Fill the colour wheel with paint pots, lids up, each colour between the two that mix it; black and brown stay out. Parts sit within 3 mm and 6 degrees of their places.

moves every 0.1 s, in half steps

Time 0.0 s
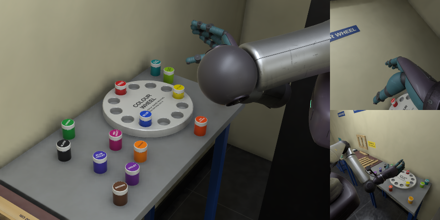C534 R523625507401501514512459590096t515488623i521606624m504606625r487607622l472604602e531595413

R502500502
hold
Ri501500500r500489501l500498501
Ri502500500m501500500r500458494l502476507
Ri502500500m502500500r502437467l506446496
Rm502500500r503449447l507439468
Rr502477457l505461455
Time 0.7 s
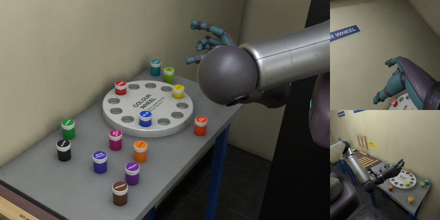C534 R523625507401501514512459590096t515488623i523605624m506606625r489543591l477550598e531595413

Rl501489465
Rr500500496l500500486
Rt500501500i501499500m500499500r500501495l500501493
R502498502496502503500t500512501i500485501m500488500
R502498500493506507500i500485501
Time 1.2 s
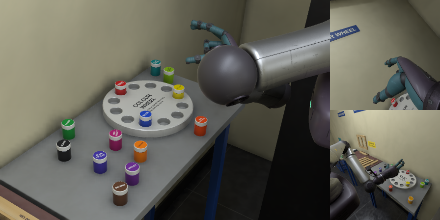C534 R523625507401501514513459590096t515491624i524601625m506603625r490540567l478539560e530595413

R500500500486512515500t500514501i500487500m500488500
R498502500480518522500t500512500i500489500m500488500
R496504499472522527500t500513500i500489500m500488500
R495504497469524530500t500506500i500495500m500489500
R495504495469524532500t500505500i500496500m500495500
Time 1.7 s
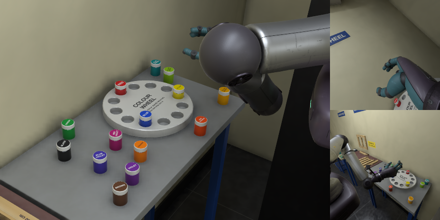C534 R522625507404490526528475593056t515511624i523581625m506583625r490540566l478539559e530583413

R495504493469522532500t500501500i500499500m501500500
R495504493469522532500t500509499i500495499m500497499r500500498l501500499
R494506491467522532500t500499500i500499500m500499500r500499500l501500500
R494506491467524532500t500508499i500496500m500494499r500500499l500500499e510422521
R494506489470524534500t500498500i500502500m500500501r500500501l500500501e510426521
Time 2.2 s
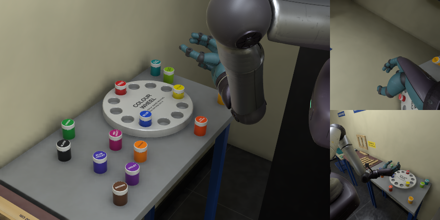C534 R521626506414477545545504589048t515515624i523578625m506579625r490540566l479539559e532567414

R494506489470524534500e511430525
R496506489470524534500i500502500m500502500
R496506489469524532500
R496506489469524532500
R496506489469524532500
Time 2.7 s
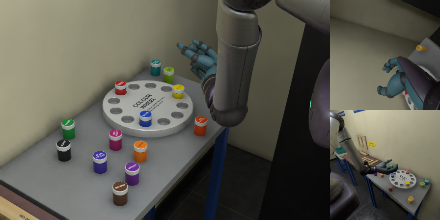C534 R520627504430471565555534576050t515514624i523579625m506579625r490540566l479539560e534554419

R496506489469524532500
R498506488469524532500
R498506488469524532500
R498508488469524532500
R498508488469524532500
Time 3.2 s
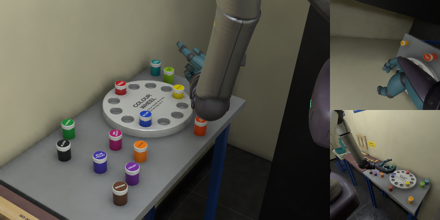C534 R520629502449473581556561556050t515514624i523579625m506580625r490540566l479539560e538543425

R498508488469524532500
R498506488469526532500
R496506489469526532500
R496506489469526532500
R496506489469526532500
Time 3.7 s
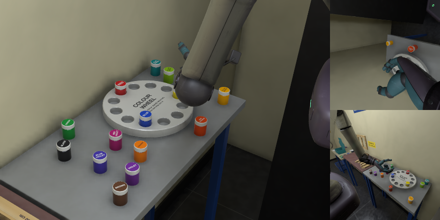C534 R520631500469483594548583530050t515514624i523579625m506580625r490540566l479539560e542534432

R496506489471526532500
R496506489471526532500
R496508491471526532500
R496508491471526532500
R494506491472526534500
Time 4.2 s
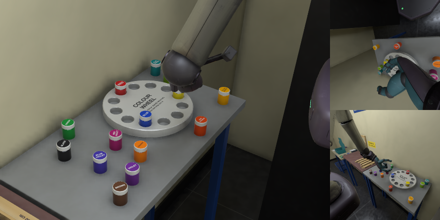C534 R519633498489499599531595504050t515514624i523579625m506580625r490540566l479539560e546527438

R494506491472526534500
R492506491472526534500
R494506491472526534500
R493506493472526534500
R493506493472526534500
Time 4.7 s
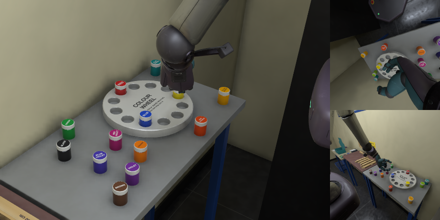C534 R518636496506519598507598481050t515514624i523579625m506580625r490540566l479539560e551521445

R493508493473526533500
R493508495473528533500
R493508495473528533500
R493508495473528533500
R493508495473528533500
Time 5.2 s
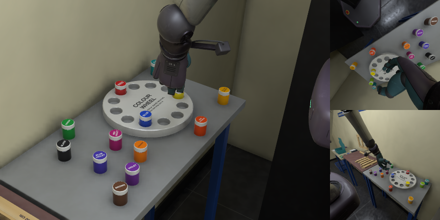C534 R516638494518540590479591464050t515514624i523579625m506580625r490540566l479539560e556517451

R491508496476528535500
R491508497476530535500
R491510497476530535500
R493510497475530533500
R493510495475528533500
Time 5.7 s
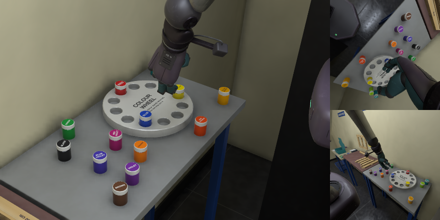C534 R514641492523559577451576457050t515514624i523579625m506580625r490540566l479539560e560515456

R493510495475530533500
R493510493478530534500
R493512493478530534500
R492512491477530533500
R492510491475530533500
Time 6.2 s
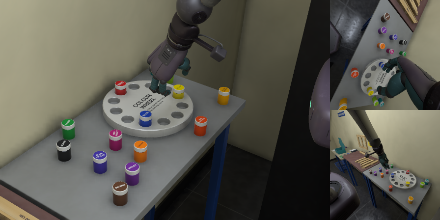C534 R512644490522576561427554459050t515514624i523579625m506580625r490540566l479539560e563513459

R492510491475532533500
R492510491477532533500
R494510489477532533500
R492510489477532533500
R494510487477532533500
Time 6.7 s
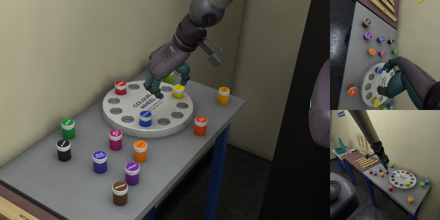C534 R510647487515589543409529471050t515514624i523579625m506580625r490540566l479539560e564513462

R492508487477532533500
R493508485477532533500
R492506487479532532500
R494508487479532532500
R492506487479534532500
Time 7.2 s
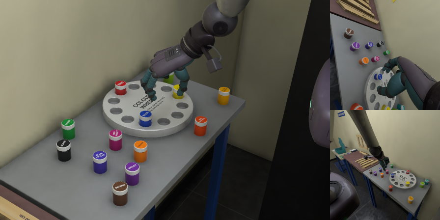C534 R507649483502596526401504490050t515514624i523579625m506580625r490540566l479539560e562515463

R493506485479534532500
R493506485481536532500
R494506487483536531500
R496508487485536531500
R498506488487534529500
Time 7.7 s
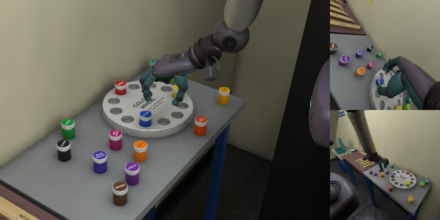C534 R505651480485598515403483516050t515514624i523579625m506580625r490540566l479539560e556519464

R500508490489530526500
R501506494491524520500
R501504496495516515500
R502502498497510509500
hold
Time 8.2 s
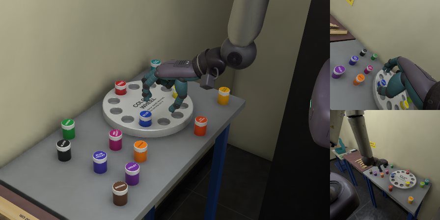C534 R504652478474596512410471533050t515514624i523579625m506580625r490540566l479539560e551523463

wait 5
R504498501
hold
hold
hold
R499506494498506500500
R493516485496512501500
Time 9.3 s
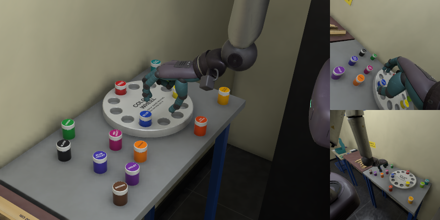C534 R504652478473596512411471535050t515514624i523579625m506580625r490540566l479539560e551523463

R483528471494522503500
R477538462491532504500
R471542454489538506500
R473544452489542506500
R476544456491540506500
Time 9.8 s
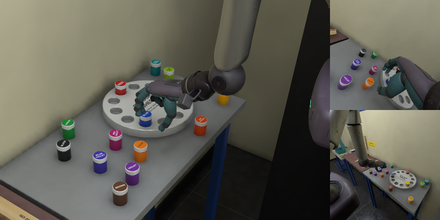C534 R498660470473596512422471556050t515514624i523579625m506580625r490540566l479539560e543531455

R479542461491534504500
R485540472492526503500
R491534483
R496528491498508500500
R499518496500504500500
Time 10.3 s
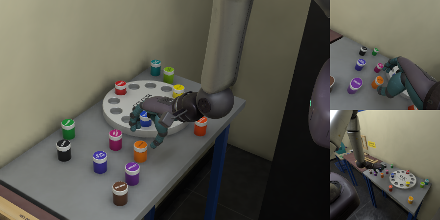C534 R496668465474596512432473568050t515514624i523579625m506580625r490540566l479539560e536539449

R502510498
hold
hold
R502500502
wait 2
R499504514
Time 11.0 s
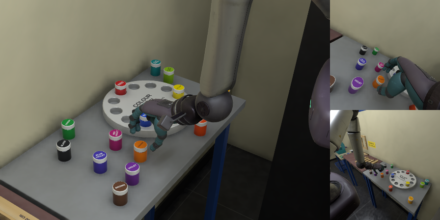C534 R495669465474596512432473568050t515514624i523579625m506580625r490540566l479539560e535540448

R494514525
R492536532498500500500
R493558530
R496562521
R500552510t500507500i500494500m500495500
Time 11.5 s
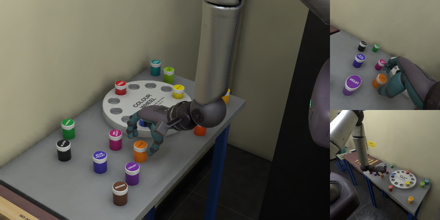C534 R494678470474596512432473568050t515514624i523579625m506579625r490540566l479539560e531548452

R503532504t500513500i500488500m500489500
R502518502i500488500m500489500
Rt500501500i500499500m500499500
R502502502t500503499i500499499m500500499r500500499l500500499
Rt501509498i499496499m500498499r500500497l501500497
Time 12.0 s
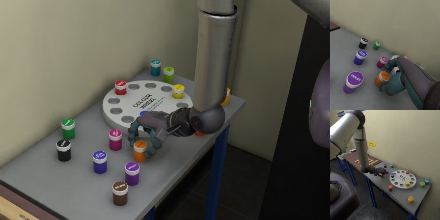C534 R494681470474596512432473569032t515524624i524570625m506571624r490540566l478539559e529552452

Rt501515496i499492498m500493498
Rt501513497r500500497l501501497
Rt501513497i499491498r500500497l501501497
R502488502t501510498i499493499r500500497
R502468502t501508499i500494500m500497500r500500497l500500498
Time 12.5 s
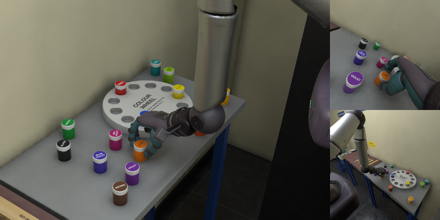C534 R494681470474596512432473568029t515525624i523569625m506569624r490540561l479540555e529552452

R503440516i500495499r500500497l500500498
R505412538l500500498
R507406570500502500500t501511498i499493499m500495499r500501497l500501498
R508420602
R511446626t502513497
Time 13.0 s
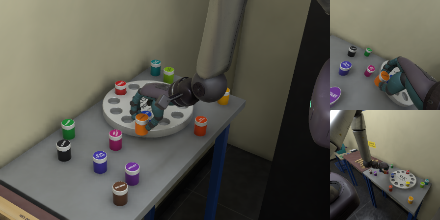C534 R494665481474596512433473569029t515525624i524569626m507568625r490541557l478541552e537538457

R511470642500502500500t502514497i499492498m500494498r500501499l500501499
R512486646t502516496i499491498
R512494648500502500500t501511497i499494498m500496498r500501499
R512500648500502500500m499496499r499501499
R514502648r499502499
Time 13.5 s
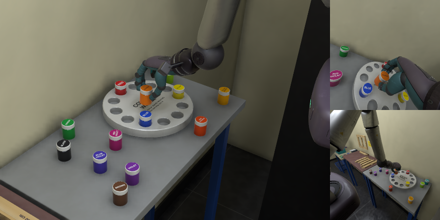C534 R495663511474596512433473570028t515525624i524569625m506568625r490542556l478542551e544535475

R512504648500502500500
R512504646
R512510644500502500500
R513514640t502513497i499493498
R511522620t502514497i499492498m500495498
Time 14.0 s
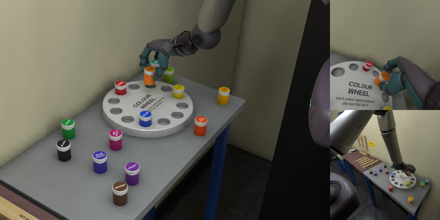C534 R497665540475596512434474571028t515525624i524569625m506568625r490543556l478542551e550540493

R509532586500502502500t502516496i499491498m500494498
R505536550
R502534520t501513497i499493499m500495499
R501524506t501511498i499494499m500497499
R502516500
